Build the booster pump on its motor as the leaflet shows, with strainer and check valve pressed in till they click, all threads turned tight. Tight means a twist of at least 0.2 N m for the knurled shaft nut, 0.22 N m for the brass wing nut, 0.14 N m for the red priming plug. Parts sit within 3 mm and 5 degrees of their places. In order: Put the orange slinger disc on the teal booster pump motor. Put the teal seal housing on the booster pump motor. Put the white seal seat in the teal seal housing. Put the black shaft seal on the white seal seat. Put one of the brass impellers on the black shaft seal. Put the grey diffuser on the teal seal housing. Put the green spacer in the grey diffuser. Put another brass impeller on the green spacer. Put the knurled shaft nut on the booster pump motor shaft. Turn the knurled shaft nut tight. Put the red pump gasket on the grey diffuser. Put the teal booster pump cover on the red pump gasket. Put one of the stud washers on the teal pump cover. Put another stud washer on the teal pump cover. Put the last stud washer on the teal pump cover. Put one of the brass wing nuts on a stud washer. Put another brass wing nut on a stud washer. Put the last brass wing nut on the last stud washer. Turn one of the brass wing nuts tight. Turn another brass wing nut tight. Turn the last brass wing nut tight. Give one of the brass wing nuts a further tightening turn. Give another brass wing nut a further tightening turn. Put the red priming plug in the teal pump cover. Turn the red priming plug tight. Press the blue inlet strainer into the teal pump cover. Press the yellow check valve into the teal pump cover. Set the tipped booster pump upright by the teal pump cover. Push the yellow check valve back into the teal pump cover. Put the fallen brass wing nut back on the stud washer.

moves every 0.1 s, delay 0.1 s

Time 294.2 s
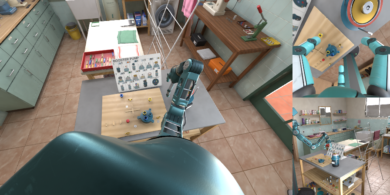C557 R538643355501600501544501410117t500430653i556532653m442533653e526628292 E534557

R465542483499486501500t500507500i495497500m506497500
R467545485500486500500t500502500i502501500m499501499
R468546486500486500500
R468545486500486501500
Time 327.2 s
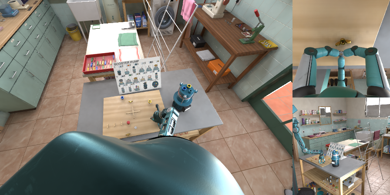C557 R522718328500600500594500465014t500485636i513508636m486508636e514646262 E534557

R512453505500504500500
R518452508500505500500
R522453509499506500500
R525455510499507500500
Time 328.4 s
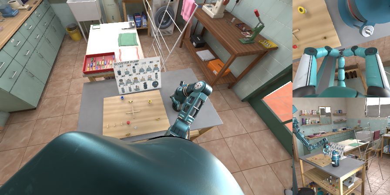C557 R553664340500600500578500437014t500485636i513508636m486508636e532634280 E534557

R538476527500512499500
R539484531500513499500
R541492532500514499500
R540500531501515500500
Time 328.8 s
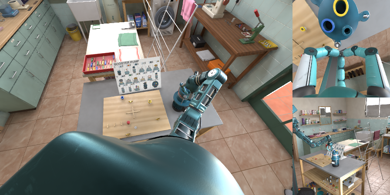C557 R569654351500600499564500423014t500485636i513508636m486508636e543622290 E534557

R537505528501515499500
R529507522501512499500
R521506516501509499500
R511504509501505499500
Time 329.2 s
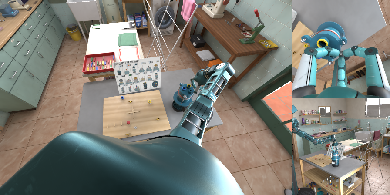C557 R583655363499600499547500412014t500485636i513508636m486508636e551607297 E534557

hold
hold
hold
hold
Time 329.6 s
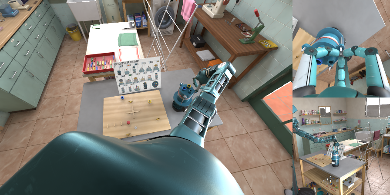C557 R587656365500600500543500410014t500485636i513508636m486508636e553604299 E534557

hold
R500506500
R499510499
R499511499
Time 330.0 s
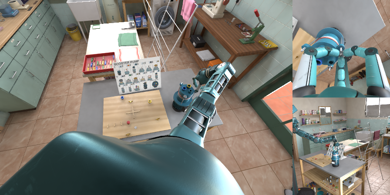C557 R586657365500600500543500410014t500485636i513508636m486508636e553604298 E534557

R500508500
hold
R500501500
Ri496496497m503497498
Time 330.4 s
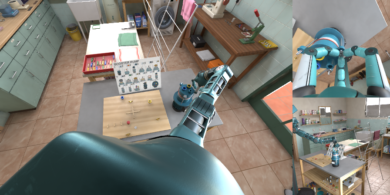C557 R586660365500600500543500410014t500485636i513508636m486508636e552605298 E534557

Ri496496497m503497498
R500501500i496496497m503497498
R500505500i496496497m503497498
R500508500i496496497m503497498
R500506500i496496497m503497498
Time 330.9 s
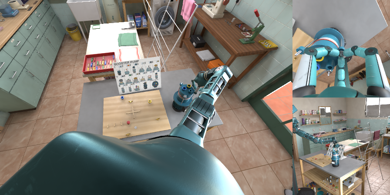C557 R586662365500600500544500410014t500485636i513508636m486508636e552605298 E534557

Rt500503498i496496497m503497498
Ri497496497m503497498
Ri497496497m503497498
Rt500502498i497497498m502498498
Rt500501499i499499499m501499499
Rt500499500i501500500m499500500
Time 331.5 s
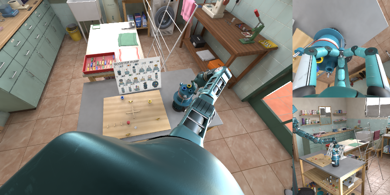C557 R586663365500600500544500410014t500485636i513508636m486508636e552605298 E534557

Rt500498500i501501500m499501500
Rt500497500i502501500m498501500
Rt500496500i504502500m497502500
hold
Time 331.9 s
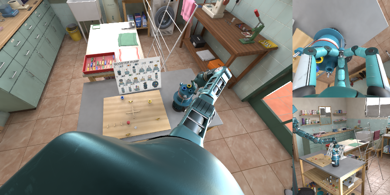C557 R586663365500600500544500410017t500483636i514508636m485508636e552605298 E534557

Rt500498500
R500498500
R500488500
R497478500500499500500
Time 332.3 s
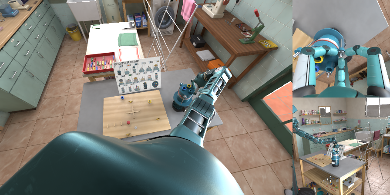C557 R586662365500600500544500410023t500480636i517510636m483510636e552605298 E534557

R481477497500495500500
R463483494500490500500
R451490491500487500500
R446495490500485500500
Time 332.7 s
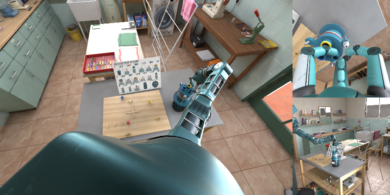C557 R579654364500600500550500413023t500480636i517510636m483510636e548610297 E534557

R446502486499483501500
R448506483499482501500
R450510482499482501500
R449513484499483501500
